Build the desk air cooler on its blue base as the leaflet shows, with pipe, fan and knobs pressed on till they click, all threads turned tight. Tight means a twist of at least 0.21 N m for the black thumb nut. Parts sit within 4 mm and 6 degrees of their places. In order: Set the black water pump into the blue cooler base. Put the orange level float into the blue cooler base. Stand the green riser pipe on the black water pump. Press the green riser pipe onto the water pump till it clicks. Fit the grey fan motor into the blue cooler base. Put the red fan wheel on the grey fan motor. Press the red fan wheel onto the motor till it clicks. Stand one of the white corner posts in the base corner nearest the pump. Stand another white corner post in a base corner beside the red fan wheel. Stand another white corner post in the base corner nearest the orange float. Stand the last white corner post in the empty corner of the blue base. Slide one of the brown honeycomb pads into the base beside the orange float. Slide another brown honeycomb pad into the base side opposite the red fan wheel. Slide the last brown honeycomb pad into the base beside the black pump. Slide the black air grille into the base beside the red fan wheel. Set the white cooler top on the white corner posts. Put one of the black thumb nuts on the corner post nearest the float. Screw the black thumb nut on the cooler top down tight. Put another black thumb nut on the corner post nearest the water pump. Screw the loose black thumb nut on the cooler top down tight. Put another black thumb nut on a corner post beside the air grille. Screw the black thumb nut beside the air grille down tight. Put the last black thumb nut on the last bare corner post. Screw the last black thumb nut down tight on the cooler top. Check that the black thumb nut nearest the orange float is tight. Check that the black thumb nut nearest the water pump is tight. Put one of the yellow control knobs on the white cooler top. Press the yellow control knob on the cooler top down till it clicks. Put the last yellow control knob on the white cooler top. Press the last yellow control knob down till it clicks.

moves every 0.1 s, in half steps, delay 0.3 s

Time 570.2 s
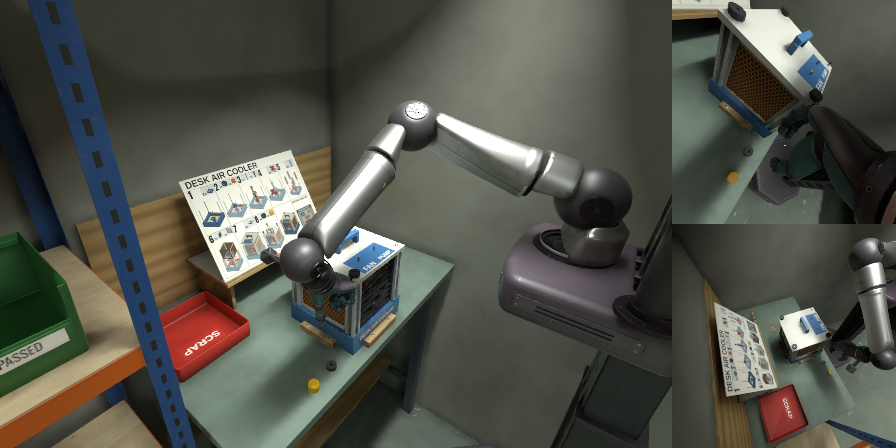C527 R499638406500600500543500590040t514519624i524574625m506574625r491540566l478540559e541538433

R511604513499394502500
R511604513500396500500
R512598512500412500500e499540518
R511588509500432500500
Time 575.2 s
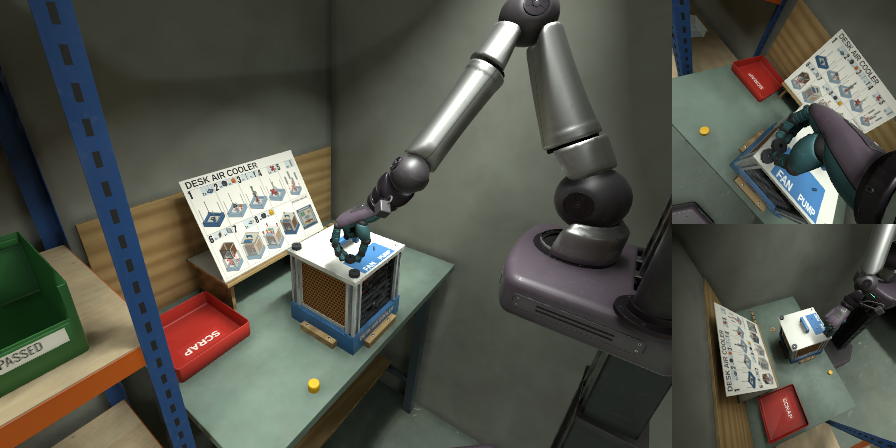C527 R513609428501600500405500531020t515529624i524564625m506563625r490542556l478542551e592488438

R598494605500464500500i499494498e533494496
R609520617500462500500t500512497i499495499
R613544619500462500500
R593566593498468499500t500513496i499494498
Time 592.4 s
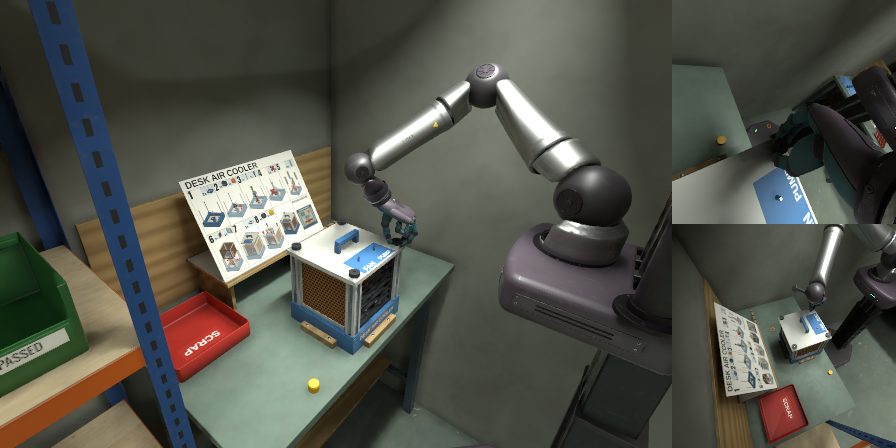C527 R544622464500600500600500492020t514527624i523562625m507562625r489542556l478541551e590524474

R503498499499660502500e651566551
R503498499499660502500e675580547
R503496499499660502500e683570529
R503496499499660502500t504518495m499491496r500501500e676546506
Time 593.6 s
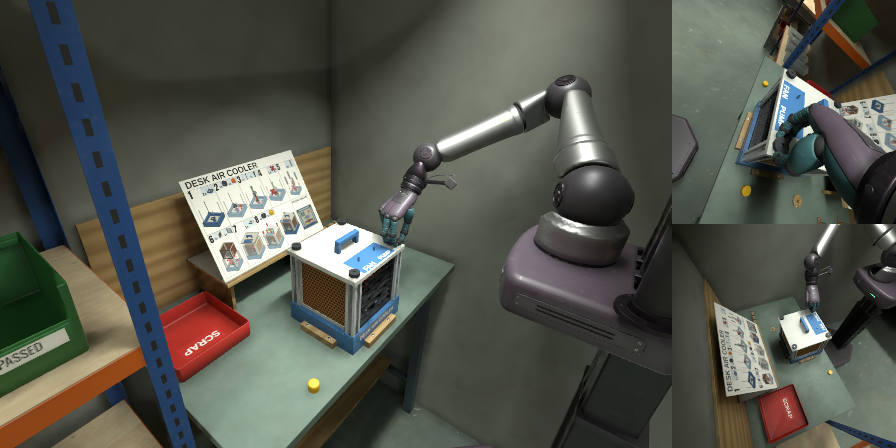C527 R544622464502600500416501445020t514529624i523563626m506564626r490543556l478541551e641527477

hold
hold
R502494497503494499500t501512497i499494498m499492497
R502492497503486499500t500504499i500498499m500497499e512520507
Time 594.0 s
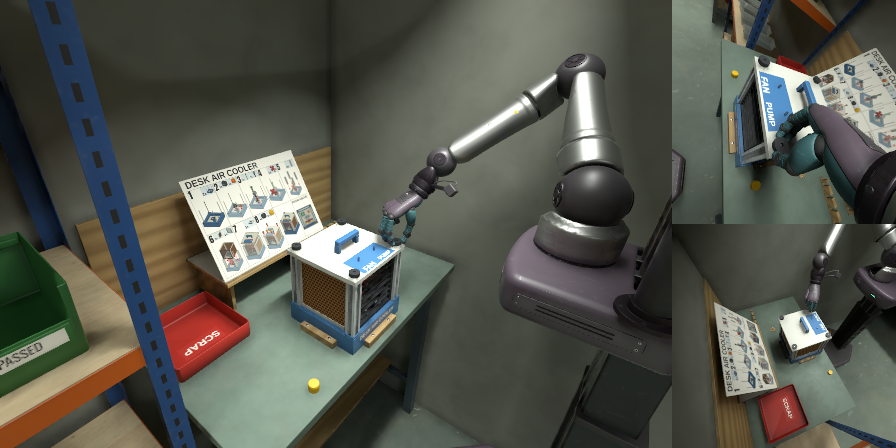C527 R544622464500600499404500472020t516529624i524564626m506563626r490543556l478541551e641518472

R502492497503466499500t500499500i500501500m500501500e526556523
R504492498502444501500t500497500i500503500m500503500
R504494498500410500500t500495500i500505500m500505500
R501498498500380500500t500493500i500507500m500508499r500498503l500499501
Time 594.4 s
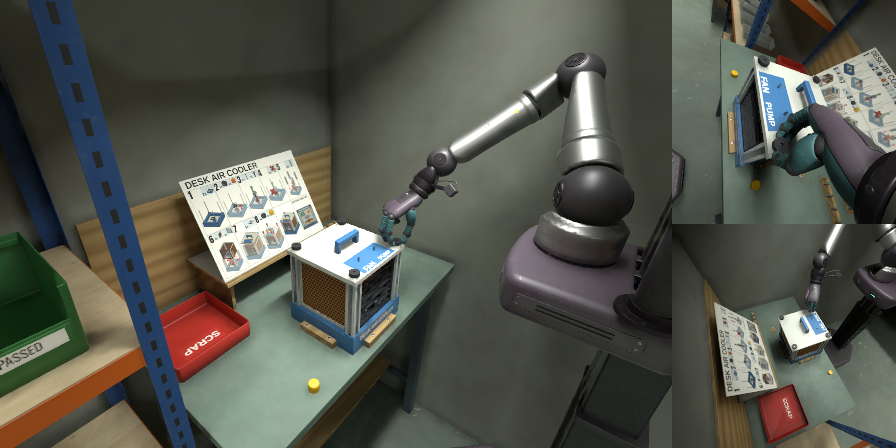C527 R544622464500600499404500471021t516528624i524564626m506564626r490543556l478541551e641518472

R501500498500360500500t500496500i500505500r500499503l501498505
R499500497500348500500i500502500m500503500r500498507l500499504
R502498497500344500500t499501500
R500498496498342499500m500499500r500500503l500500502
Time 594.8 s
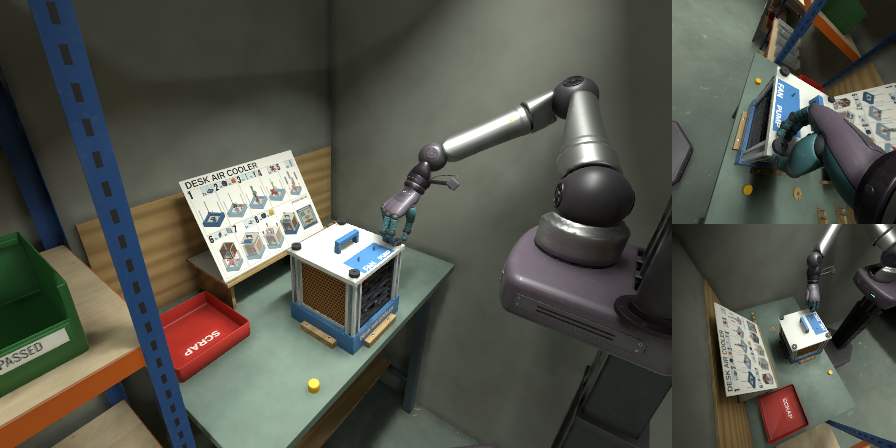C527 R544621464500600500422500438032t516523624i524570626m506570626r490542557l478541552e644533478

R500498496498342499500r500500502
R500498496499344497500r500500502l501500502
R501498498501344498500
R501498498501344498500r500500501l500500502e371468481
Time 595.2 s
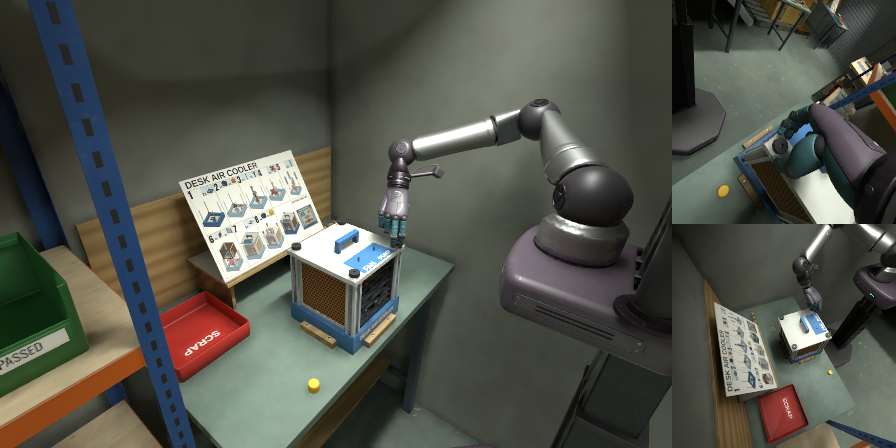C527 R544621464499600501489501401035t515522624i524572626m506573626r490541563l478540556e628545486

R501498498501342498500e375418460
R499496497501342498500l500500501e387396448
R501496498504342498500l501499501e405390441
R501496498501344498500
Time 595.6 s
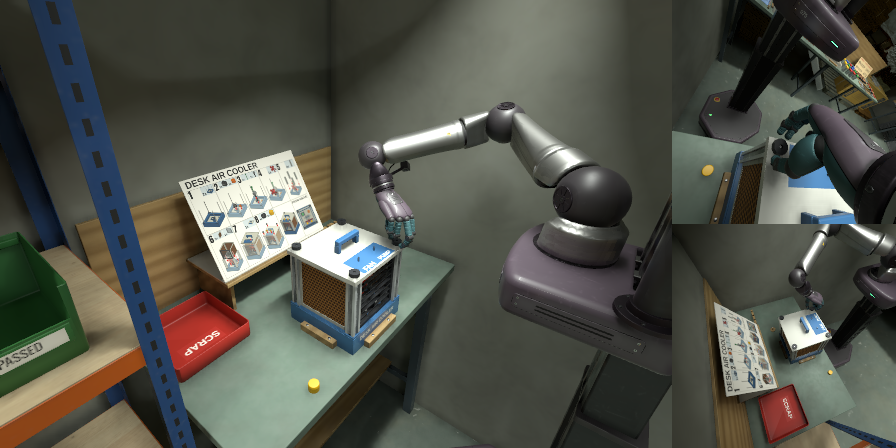C527 R544621464499600500564501423035t515522624i524572626m506572625r490541565l478540558e609546486

R503496499501344498500
R503496499501344498500
R503498499501344498500
R501498498501344498500
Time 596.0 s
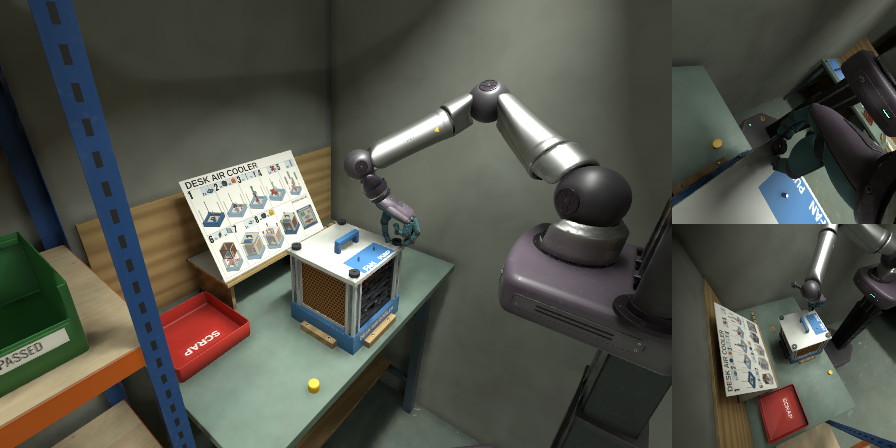C527 R544621464499600500600501495035t515522624i524572626m506572625r490541566l479539560e594531478

R501498498501344498500e555454491
R501498498501344498500
R502498497500344500500
R502498497502344501500e623458493
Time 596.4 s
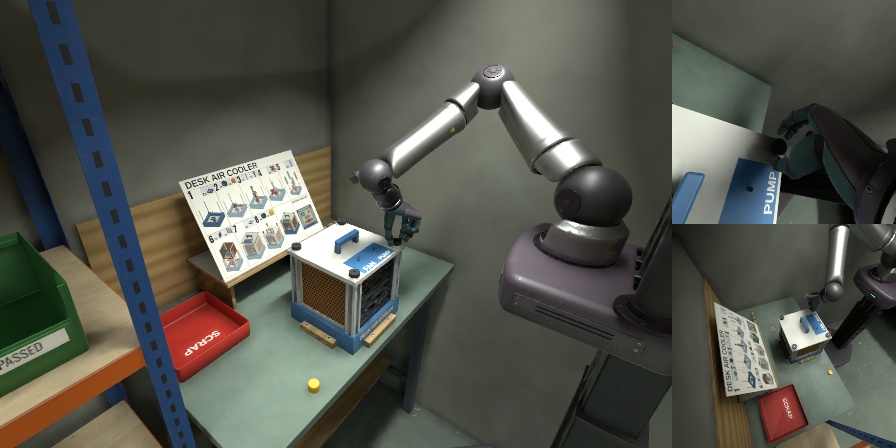C527 R544621464499600500573501569035t515522624i524572626m506572625r490540566l479539560e594523475

R505498496502344501500
R505498496502344501500e655470483
R505496496500344500500
R504496498500344500500e624462460
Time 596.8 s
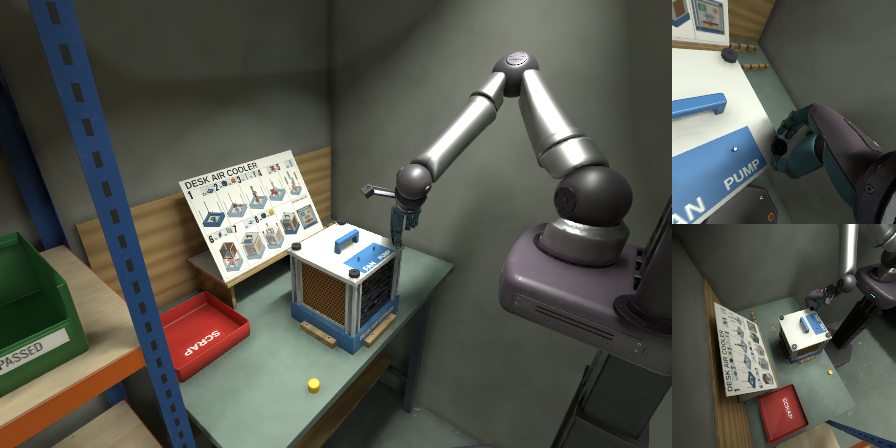C527 R544621464500600499500501600035t515522624i524572626m506572625r490540566l479539560e607516474

R504498498499352502500
R503498499501362503500
R499496502501366505500e430410423
R498492503499364506500e396426435
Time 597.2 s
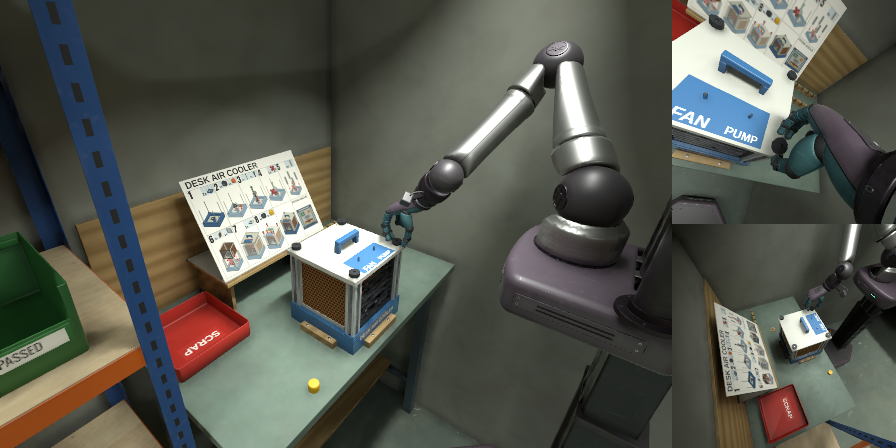C527 R544621464502600499427502569035t515522624i524572626m506572625r490540566l479539560e628511470

R498490503498358503500
R505492503497352501500
R510496503499348497500
R511498504499346497500
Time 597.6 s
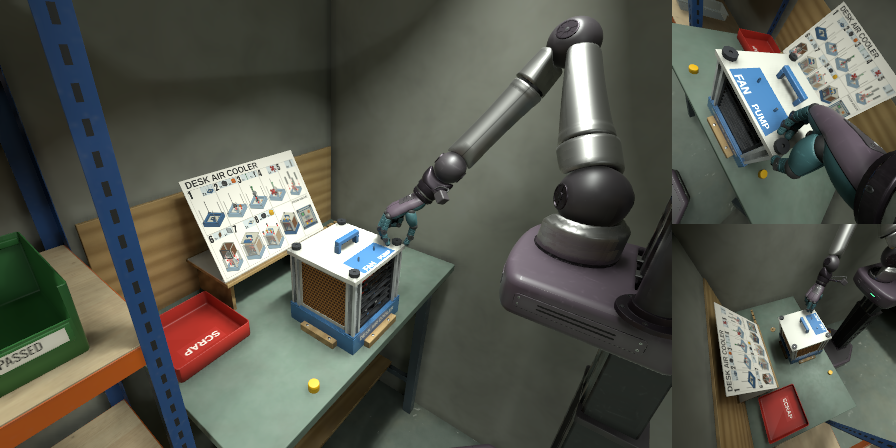C527 R543622463500600501400500503035t515522624i524572626m506572625r490540566l479539560e623499460

R507500504500346496500
R505500503499346497500e412554534
R503500502501346498500
R501500503501344498500
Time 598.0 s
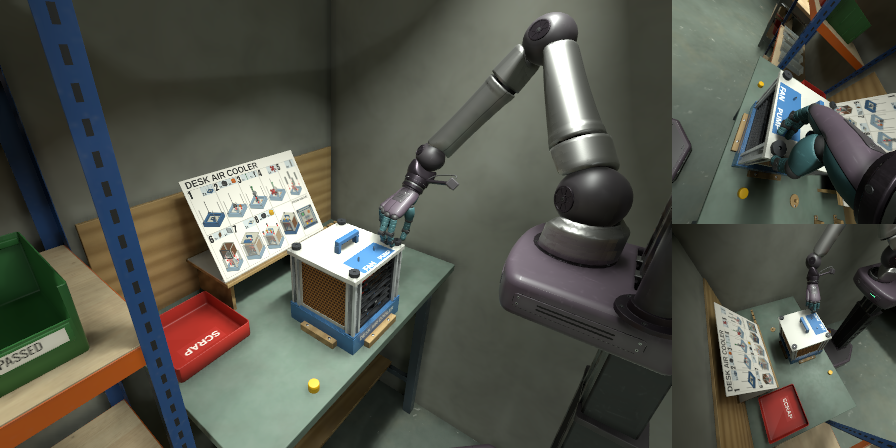C527 R544621463499600500427499432035t515522624i524572626m506572625r490540566l479539560e611500461

R499500502501344498500
R497498501501344498500
R497498501501346498500
R496498500501346498500
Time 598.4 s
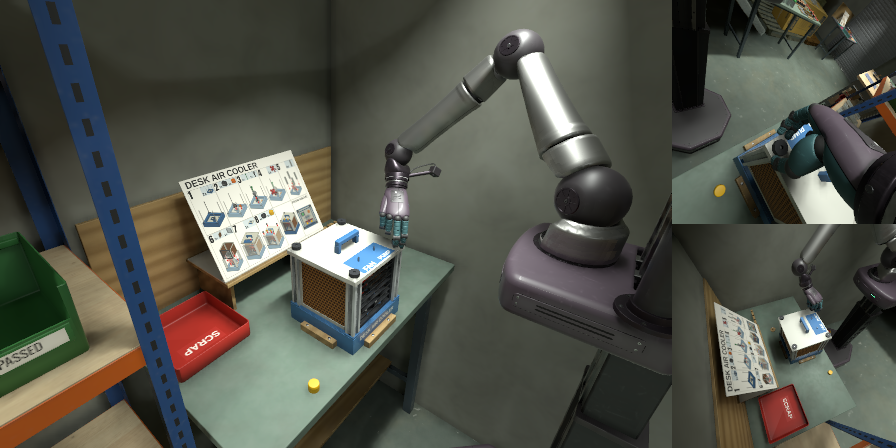C527 R545621464499600500499500400035t515522624i524572626m506572625r490540566l479539560e598507465

R497500498499360497500e455520494
R497502498499388497500e479524508
R496502500500424500500e496526519
R497502501500458500500
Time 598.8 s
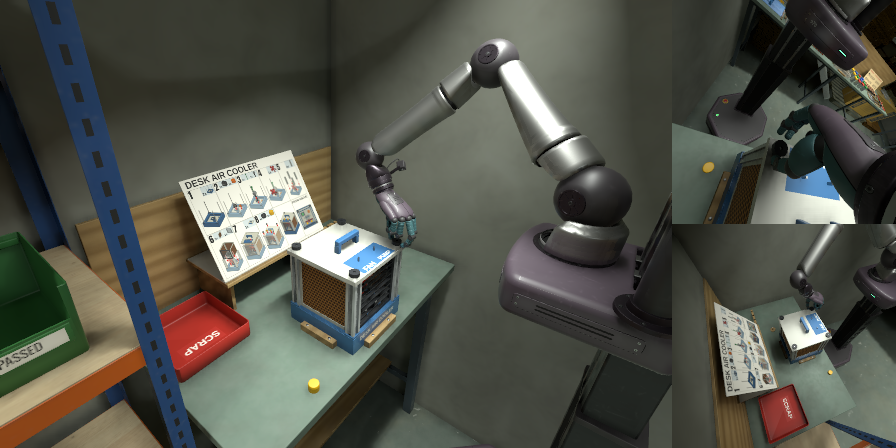C527 R545621464499600500572501431035t515522624i524572626m506572625r490540566l479539560e587511464

hold
hold
hold
hold
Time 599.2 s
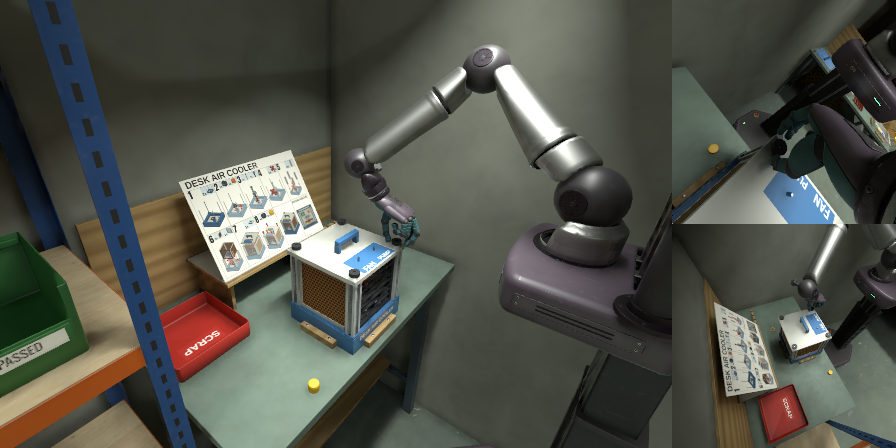C527 R544621464500600500596500474035t515522624i524572626m506572625r490540566l479539560e584514465

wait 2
R503502499t500505500i500494500m500495500
R503502499501500503500
Rt500505500i500494500m500495500
R503500499502504501500t500505500i500494500m500495500
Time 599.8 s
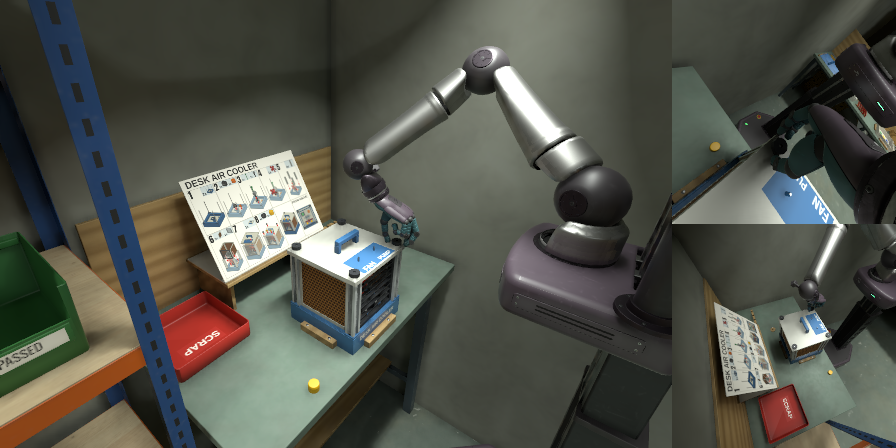C527 R544621464500600500597500477035t515522624i524572626m506572625r490540566l479539560e584515465

R503500499500524500500t500499500i500494500m500495500
R503500499500550500500t500499500i500498500m500495500
R503500499499588502500m500495500
R503500499499620502500t501503499i499497499m500499499
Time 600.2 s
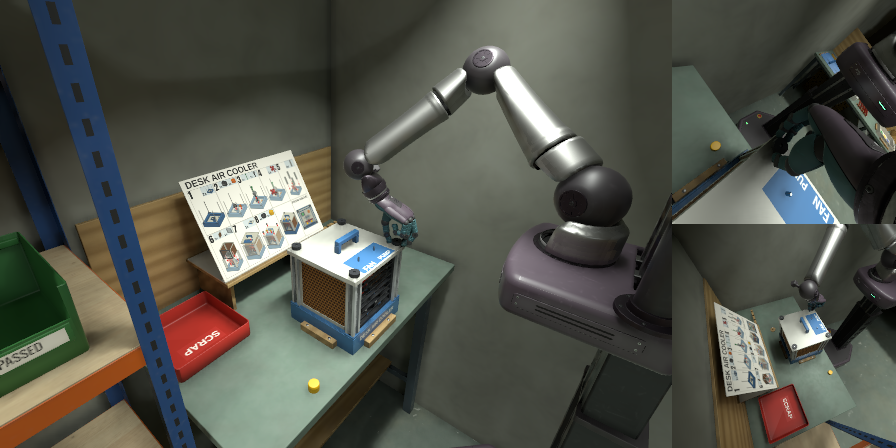C527 R544622464500600500597500476023t515527625i524565626m506566625r490540566l479539560e584515465

R503500499499642502500t501510498i499494498m500497498l500500499
R502498501499652502500t502516496i499491498m500494497r500500497l500500497
R502498501497656501500t503520495i499490497m500492497l501500497
R503498499497658501500r500500497
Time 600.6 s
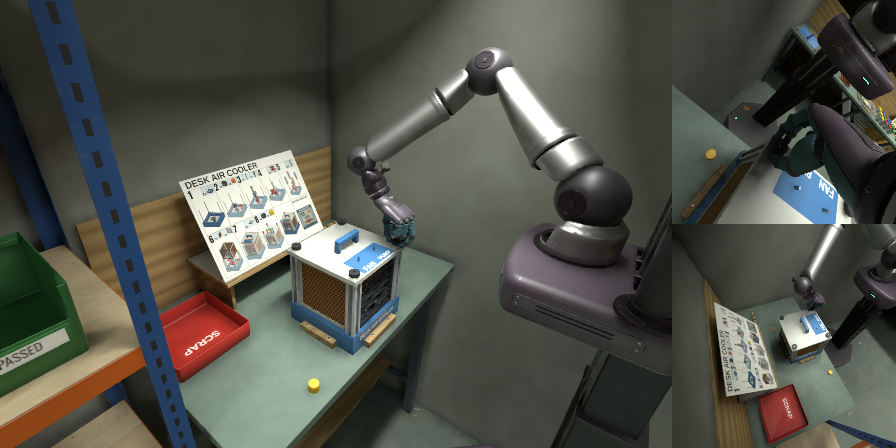C527 R544622464499600500583501444023t514525625i524563626m506562626r490540566l479539560e588515467

R503498499497660501500i498491497m499491497r500500497l501501497
R503498499499660502500m499491496
R503498499499660502500r500500497l500500498
R502498501499660502500r500501497l500500498
